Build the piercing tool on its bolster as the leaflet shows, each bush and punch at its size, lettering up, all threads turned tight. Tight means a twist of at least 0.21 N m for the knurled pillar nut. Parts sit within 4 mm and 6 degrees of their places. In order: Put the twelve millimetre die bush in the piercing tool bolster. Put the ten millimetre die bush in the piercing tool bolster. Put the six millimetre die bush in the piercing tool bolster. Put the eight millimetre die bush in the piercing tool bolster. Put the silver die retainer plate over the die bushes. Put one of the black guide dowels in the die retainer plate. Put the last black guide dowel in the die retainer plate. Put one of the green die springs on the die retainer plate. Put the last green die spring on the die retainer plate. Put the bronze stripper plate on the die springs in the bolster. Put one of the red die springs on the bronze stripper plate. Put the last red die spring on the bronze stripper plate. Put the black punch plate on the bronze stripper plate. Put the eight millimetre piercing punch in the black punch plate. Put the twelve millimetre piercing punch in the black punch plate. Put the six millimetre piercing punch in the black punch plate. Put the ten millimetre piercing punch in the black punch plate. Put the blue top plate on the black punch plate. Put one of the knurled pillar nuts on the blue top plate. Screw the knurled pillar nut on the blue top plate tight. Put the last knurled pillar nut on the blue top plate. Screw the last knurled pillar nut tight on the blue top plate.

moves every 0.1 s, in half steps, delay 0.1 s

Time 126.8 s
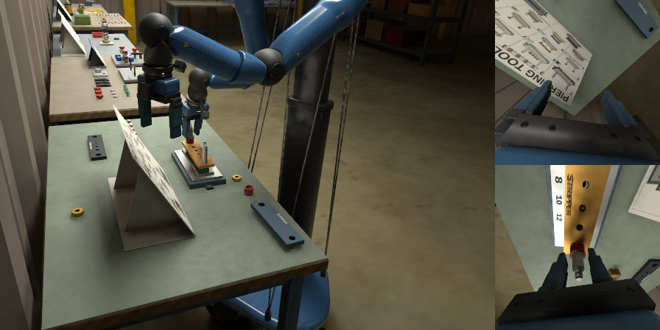C526 R454642608484597520423500436040e520588654 L451591485500600500579500439094e516557524

R561488439489498494500
R577496427482496489500
R584500420474496483514
R585504419471496480500
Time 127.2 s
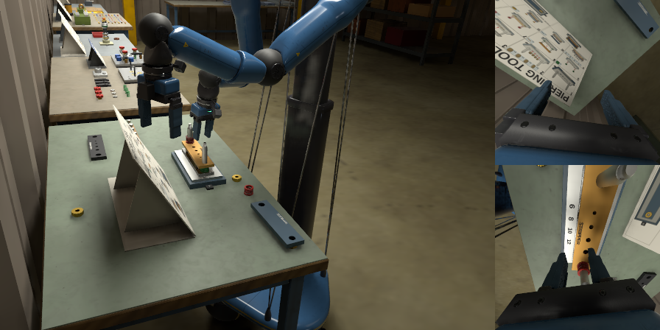C526 R468640594489599509424497435040e511588659 L451591485500600500579500439094e516557524

R585508419473496479500
R585510419474496478500
R585512419476496476500
R584516420480494475500
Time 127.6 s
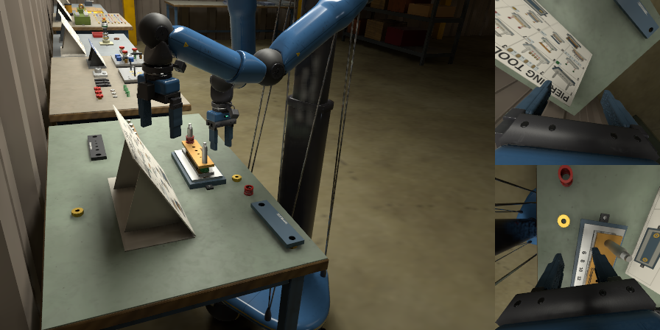C526 R486642576503599490426496433054e502589661 L451591485500600500579500439094e516557524

R583520421481494477500
R577526421483496478500
R567530425487496480500
R549534436491496487500
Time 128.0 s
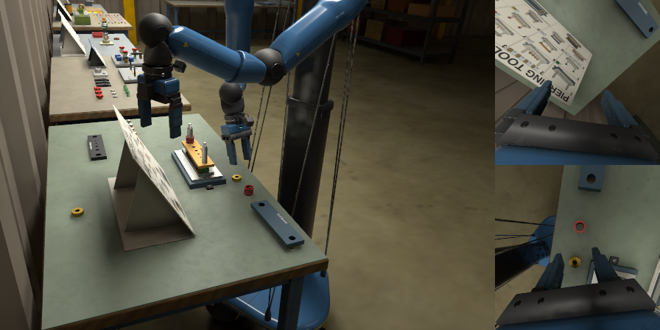C526 R504647559520596478428499431054e495592653 L451591485500600500579500439094e516557524

R535536449
R520532463
R508526473
R503514486
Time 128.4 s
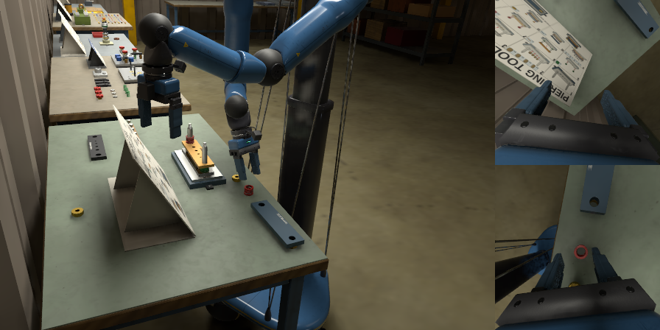C526 R510655549524594476429500430054e494594644 L451591484500600500579500439094e516557524

hold
hold
hold
R497520500500500500491
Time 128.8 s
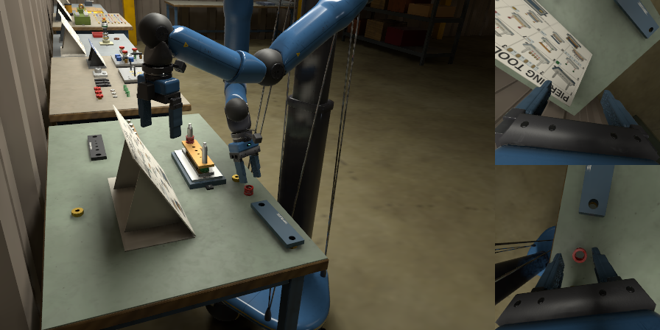C526 R511656548524594476429500430054e494594642 L451591485500600500579500439094e516557524

R494538500
R497538500
R500532500
R500524500
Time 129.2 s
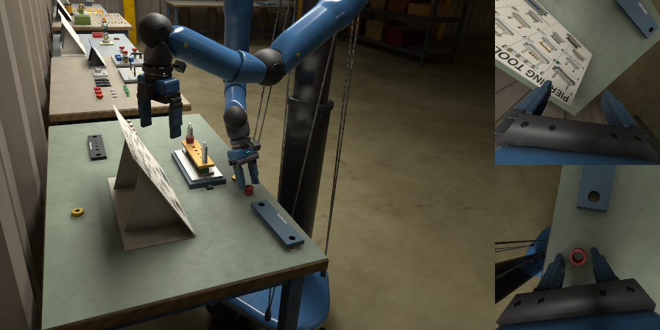C526 R510663548524594476429500430045e494595641 L451591484500600500579500439094e516557524

R501514501
R501506501
hold
hold
